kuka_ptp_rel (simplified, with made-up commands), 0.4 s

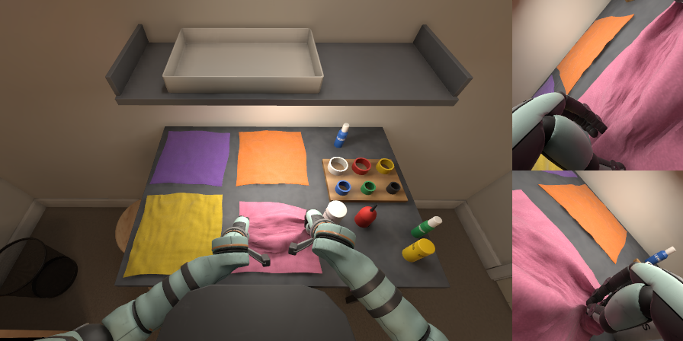R joints -3 20 -34 115 12 -83 68, 344 -151 38, 0 0 -100, 100 -6 0, 0, tips 14 41 101, 17 50 106, 2 43 103. L joints 7 13 -51 103 4 -84 80, 335 35 13, 2 0 -100, -100 6 -2, 38, tips 12 -7 105, 18 -54 104, 3 -61 105. Torso joints 313. Base. Head 0 52. Camera 95 0 691, 57 0 -82, 0 -100 0

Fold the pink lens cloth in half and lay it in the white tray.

R: PTP_REL {A1 -0.06, A2 0.01, A3 -0.03, A4 0.07, A5 -0.06, A6 0.00, A7 0.02}
L: PTP_REL {A1 0.06, A2 -0.03, A3 0.11, A4 0.01, A5 0.31, A6 -0.12, A7 -0.20}
L: GRIP(0.0)
L: SET_thumb({thumb_x 1.7, thumb_y -15.2, thumb_z -6.0})
L: SET_index({index_x -0.5, index_y 13.0, index_z -4.0})
L: SET_middle({middle_x 0.5, middle_y 11.4, middle_z -2.4})
